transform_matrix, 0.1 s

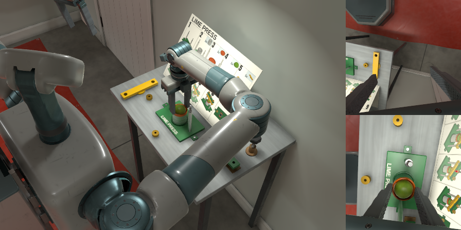R 539 151 86, 0 0 -100, 99 -12 0, 53. L 407 591 268, 14 -16 -98, -21 96 -18, 128. Base. Camera -43 -534 1078, 41 51 -76, 77 -63 -1
right matrix: 0.125 0.992 0.004 0.539 0.992 -0.125 0.001 0.151 0.001 0.003 -1.000 0.086; gripper: 0.053
left matrix: -0.968 -0.209 0.140 0.407 -0.230 0.961 -0.156 0.591 -0.102 -0.183 -0.978 0.268; gripper: 0.128
base: 0.000 0.000 0.000

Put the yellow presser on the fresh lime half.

right matrix: 0.125 0.992 0.004 0.539 0.992 -0.125 0.000 0.151 0.001 0.004 -1.000 0.086
left matrix: -0.975 -0.175 0.136 0.414 -0.200 0.960 -0.198 0.573 -0.096 -0.220 -0.971 0.236
